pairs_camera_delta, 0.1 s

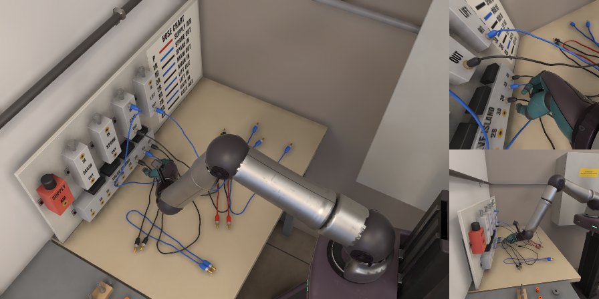R -239 56 1468, -74 -9 66, 61 -50 62, 13, tips 15 27 124, 15 67 125, 6 44 74, -10 41 64, -22 40 58. Base. Camera 1280, 0 -59 -80

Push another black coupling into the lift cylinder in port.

position x=+29 y=+10 z=-17 rotation rx=-6.8 ry=+9.4 rz=-2.6 grip=-1 thumb thumb_x=+0 thumb_y=+0 thumb_z=+0 index index_x=+0 index_y=+0 index_z=+0 middle middle_x=+0 middle_y=+0 middle_z=+0 ring ring_x=+0 ring_y=+0 ring_z=+1 little little_x=+0 little_y=+0 little_z=+1
